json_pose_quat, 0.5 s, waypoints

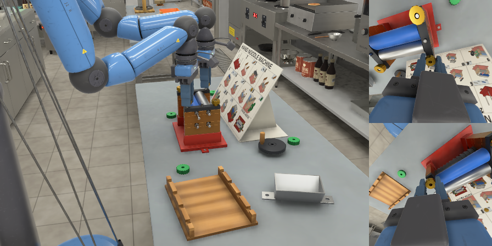R 466 -108 167, -1 0 -100, 60 80 -1, 26. L 589 21 167, 0 -1 -100, 60 80 -1, 26. Base. Camera 64 -1124 600, 32 85 -42, 93 -37 -4
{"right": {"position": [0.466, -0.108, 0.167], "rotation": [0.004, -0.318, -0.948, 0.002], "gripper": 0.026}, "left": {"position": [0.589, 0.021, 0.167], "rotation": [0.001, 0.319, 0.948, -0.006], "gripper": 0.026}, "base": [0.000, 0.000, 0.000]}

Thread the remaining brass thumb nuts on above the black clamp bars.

{"right": {"position": [0.466, -0.108, 0.163], "rotation": [0.003, -0.639, -0.769, 0.000], "gripper": 0.000}, "left": {"position": [0.590, 0.021, 0.163], "rotation": [0.000, 0.640, 0.768, -0.005], "gripper": 0.000}}
